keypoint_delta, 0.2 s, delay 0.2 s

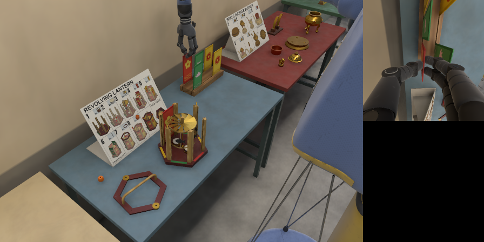R 31 850 1578, 6 100 -5, 77 -8 -63, 0, tips 0 -11 176, 15 10 178, -15 10 178. Base. Camera 1078, 0 65 76, 100 0 0

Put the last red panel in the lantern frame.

R500407488500499500500499500t500508496i500493497m500493497 B500500500
